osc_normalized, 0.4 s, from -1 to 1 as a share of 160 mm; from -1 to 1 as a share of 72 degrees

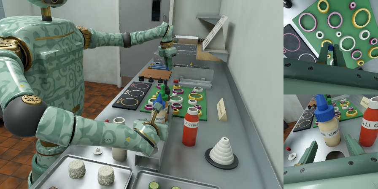R 539 -95 985, 0 95 -30, 100 0 0, 72. L 513 416 1059, 14 14 -98, 71 -71 0, 15. Base. Camera 648 -761 1387, -22 89 -39, 97 25 2

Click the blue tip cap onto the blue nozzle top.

[0.000, 0.000, 0.000, 0.000, 0.000, 0.000, -0.31, 0.025, -0.572, 0.139, 0.000, 0.000, 0.000, 0.89, 0.000, 0.000, 0.000]
